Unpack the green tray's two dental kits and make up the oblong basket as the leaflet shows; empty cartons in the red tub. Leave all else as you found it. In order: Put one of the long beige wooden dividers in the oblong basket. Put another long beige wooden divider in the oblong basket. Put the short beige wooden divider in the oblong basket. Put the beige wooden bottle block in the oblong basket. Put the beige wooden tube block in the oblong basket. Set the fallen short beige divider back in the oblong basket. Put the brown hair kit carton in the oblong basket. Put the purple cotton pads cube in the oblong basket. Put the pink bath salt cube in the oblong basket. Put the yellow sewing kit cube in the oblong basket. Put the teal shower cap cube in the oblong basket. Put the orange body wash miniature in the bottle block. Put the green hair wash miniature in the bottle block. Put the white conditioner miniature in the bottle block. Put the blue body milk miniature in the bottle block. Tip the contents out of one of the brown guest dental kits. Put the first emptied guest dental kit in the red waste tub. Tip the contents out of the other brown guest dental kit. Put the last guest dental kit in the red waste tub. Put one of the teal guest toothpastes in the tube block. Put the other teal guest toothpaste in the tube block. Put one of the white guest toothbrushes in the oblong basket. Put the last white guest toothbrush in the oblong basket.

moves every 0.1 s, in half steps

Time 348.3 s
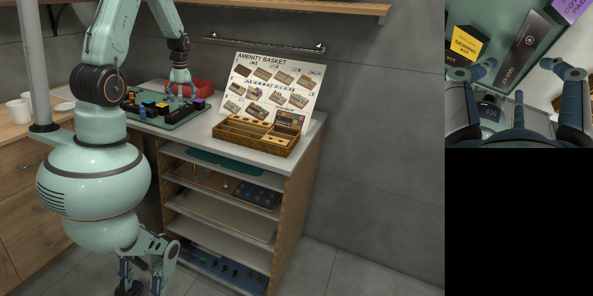C530 R456622562500600500590500456080t500452646i541524646m459524646e432493509

R500548500
R500550500
R500542500
R500530500
R500516500
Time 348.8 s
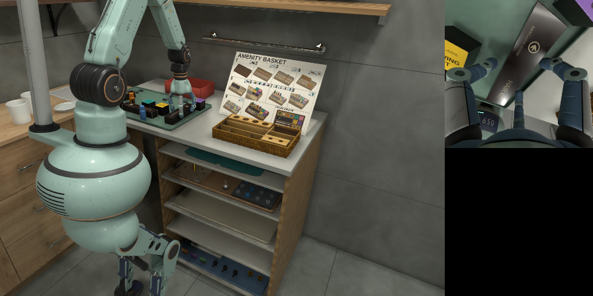C530 R456632562500600500590500456080t500452646i541524646m459524646e436499516

hold
R500500500
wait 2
Rt500512500i490494500m510494500
hold
Rt500512500i490494500m510494500
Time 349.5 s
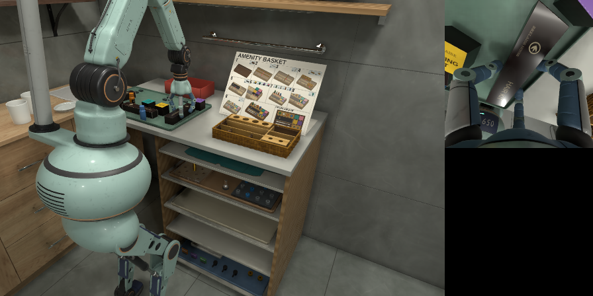C530 R456633562500600500590500456061t500462647i533520647m466520647e436499516

Rt500501500i498499500m502499500
Rt500504499i496497499m504497499
Rt500507498i493495498m507495498
hold
Rt500509498i494494498m506495498
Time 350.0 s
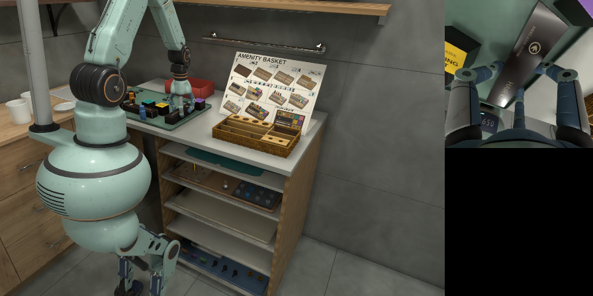C530 R456633562500600500590500456053t500463646i528518646m472518646e436499516

Rm503495499
Ri498495499m502494499
Ri499494499
R505492497500498500500
R511476494500494500500
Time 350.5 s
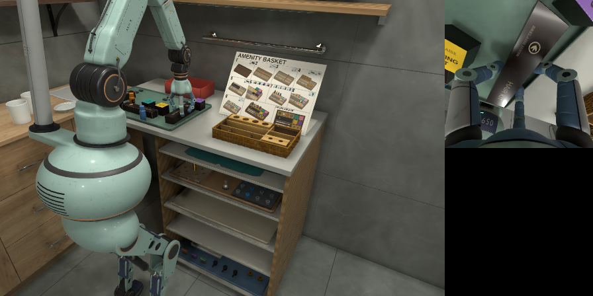C530 R457631561500600500590500457052t500463646i528517645m473517645e436499516

R531468484500480500500m501494499
R559468468500462500500
R581470457500450500500
R594472449500442500500
R601474446500436500500i500495500m500494500
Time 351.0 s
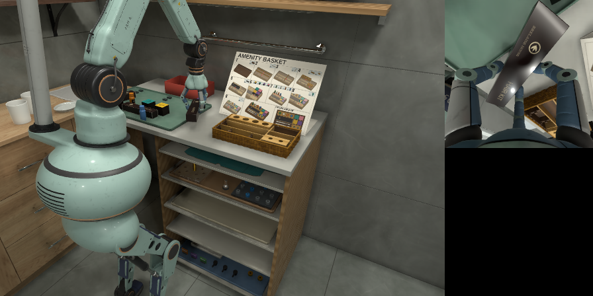C530 R477623551500600501600500498052t500463646i527517645m472517645e440495507

R601478446500436500500
R605482445498434500500
R607488443498432500500
R603494444500434498500
R605496443500432498500
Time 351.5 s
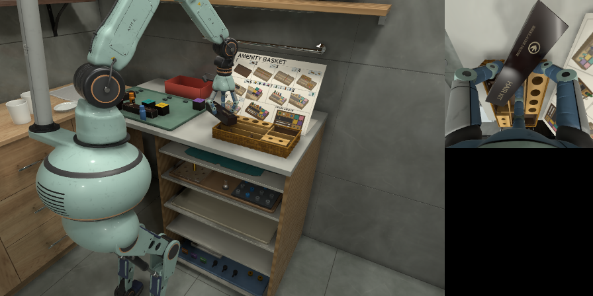C530 R505619536499600501582500557053t500462647i528517646m472517646e452496501

R601498446498436498500
R594500451498442498500
R577500461500450498500
R553502471500466498500
R531502482498480498500
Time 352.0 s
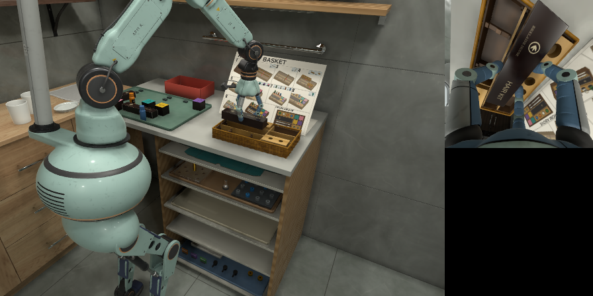C530 R526619525500600501549499587053t500462647i528517646m472517646e463502497

R511500494498492500500
R502500500500498500500
hold
R500500500
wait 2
R500502500
R500506500
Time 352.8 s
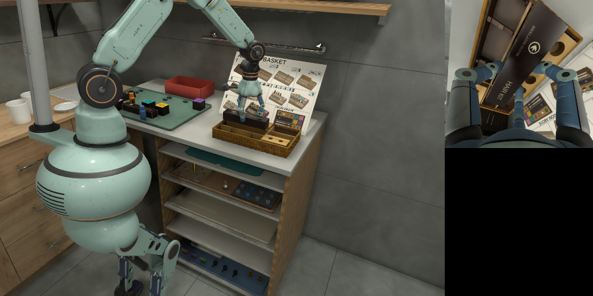C530 R527619524500600501548500588053t500462647i528517646m472517646e464503497

R502510500
R502512500
R500510500
R500510500
R500510500
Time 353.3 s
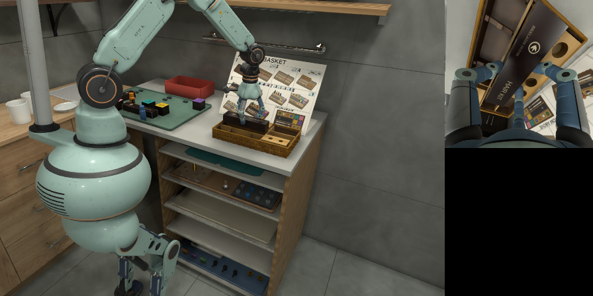C530 R527622524500600501548500588053t500462647i528517646m472517646e466504497

R500510500
R500510500
R500508500
R502508498
R502508498
